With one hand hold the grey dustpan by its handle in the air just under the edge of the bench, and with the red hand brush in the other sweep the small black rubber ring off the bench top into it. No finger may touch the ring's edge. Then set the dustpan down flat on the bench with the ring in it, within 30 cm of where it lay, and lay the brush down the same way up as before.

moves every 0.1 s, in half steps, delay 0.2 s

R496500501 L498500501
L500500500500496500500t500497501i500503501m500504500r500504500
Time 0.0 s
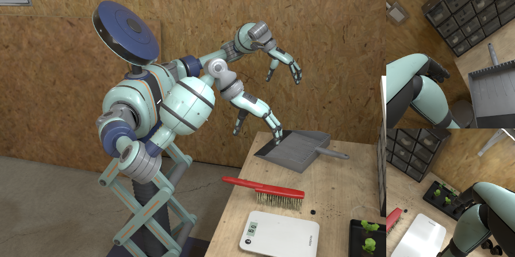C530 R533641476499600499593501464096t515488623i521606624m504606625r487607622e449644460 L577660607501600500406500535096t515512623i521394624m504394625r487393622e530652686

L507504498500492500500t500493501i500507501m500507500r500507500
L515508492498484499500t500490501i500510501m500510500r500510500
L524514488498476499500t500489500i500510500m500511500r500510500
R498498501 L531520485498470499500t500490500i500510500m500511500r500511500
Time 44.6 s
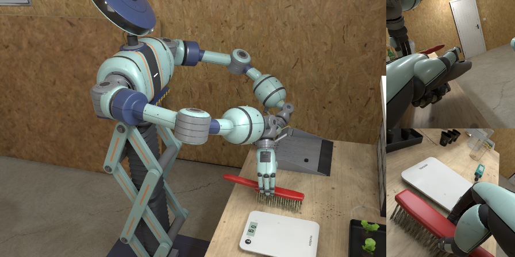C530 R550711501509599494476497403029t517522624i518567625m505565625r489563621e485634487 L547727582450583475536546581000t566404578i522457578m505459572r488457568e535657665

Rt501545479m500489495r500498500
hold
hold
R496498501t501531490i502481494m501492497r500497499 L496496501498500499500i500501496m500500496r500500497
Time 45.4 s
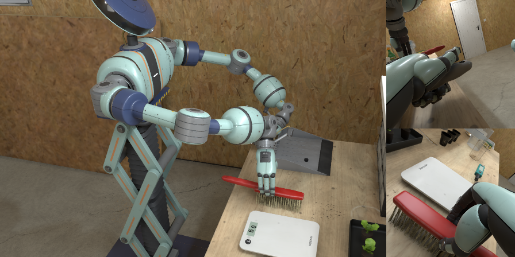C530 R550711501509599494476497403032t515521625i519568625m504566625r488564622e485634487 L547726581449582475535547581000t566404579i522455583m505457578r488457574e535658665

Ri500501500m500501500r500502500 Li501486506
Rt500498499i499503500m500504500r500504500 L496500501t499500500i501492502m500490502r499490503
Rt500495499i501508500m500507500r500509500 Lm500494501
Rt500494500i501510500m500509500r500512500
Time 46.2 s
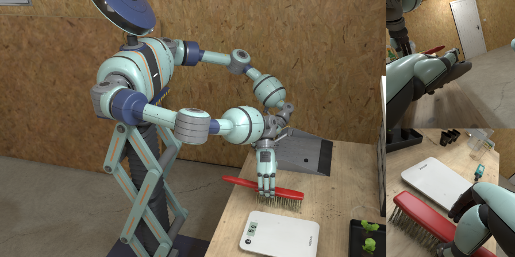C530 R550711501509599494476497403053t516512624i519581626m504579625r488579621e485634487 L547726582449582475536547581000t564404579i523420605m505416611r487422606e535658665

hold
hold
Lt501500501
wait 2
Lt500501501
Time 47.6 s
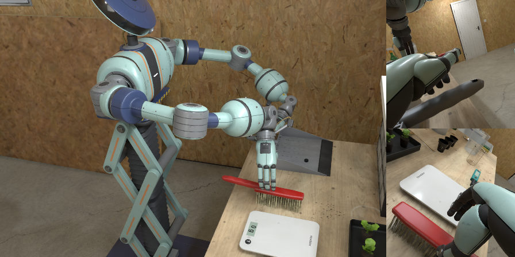C530 R550699501509599494476497403054t515512624i521581626m504581625r487582621e483627485 L551714580450583475536547581000t565405580i523420605m505416611r487422606e536652666

R496436501e506462516 L500426500
R497452503e508478517 L498440501
R498466501e510486517 L498458501
R496482501e510496515 L498478501
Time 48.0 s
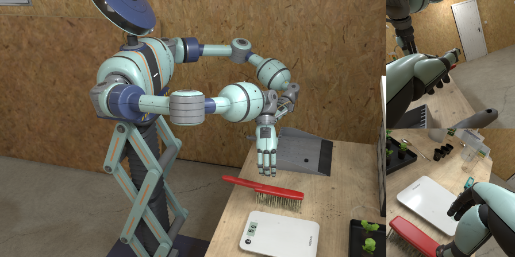C530 R550686501509599495476497403054t515512624i521581626m504581625r487582621e482617485 L552699579450583475536547581000t565404580i523420605m505416611r487422606e537644669

Re511506513
hold
L496500501
hold
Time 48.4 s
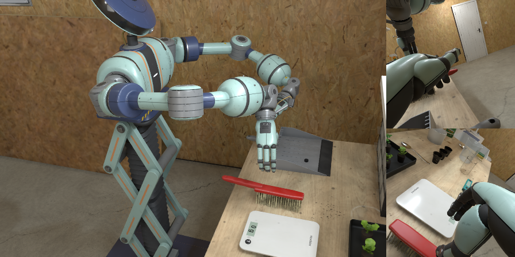C530 R550683501509599495476497403054t515512624i521581626m504581625r487582621e482615486 L552697579449582475536547581000t565404580i523420605m505416611r487422606e537643669

hold
hold
L494500500
hold
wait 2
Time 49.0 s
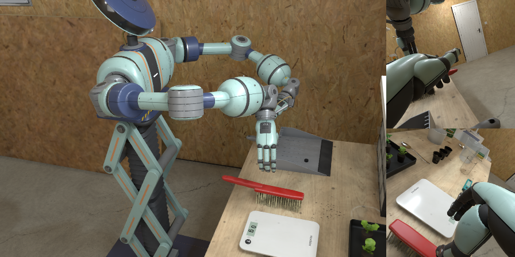C530 R550683501509599495476497403054t515512624i521581626m504581625r487582621e482615486 L552697579449582475536547581000t565404580i523420605m505416611r487422606e537643669

hold
hold
hold
hold
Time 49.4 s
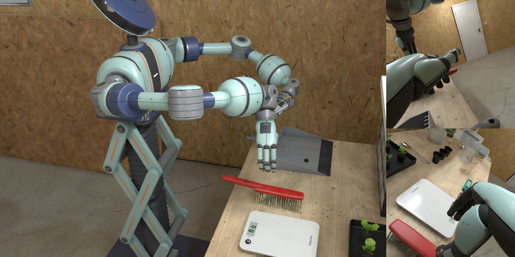C530 R549683501509599494476497403054t515512624i521581626m504581625r487582621e482615486 L552697579449582475536547581000t565404580i523420605m505416611r487422606e537643669

hold
hold
hold
hold
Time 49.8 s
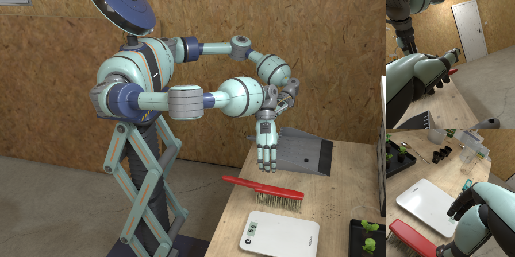C530 R549683501509599495476497403054t515512624i521581626m504581625r487582621e482615486 L552697579449582475536547581000t565404580i523420605m505416611r487422606e537643669

done
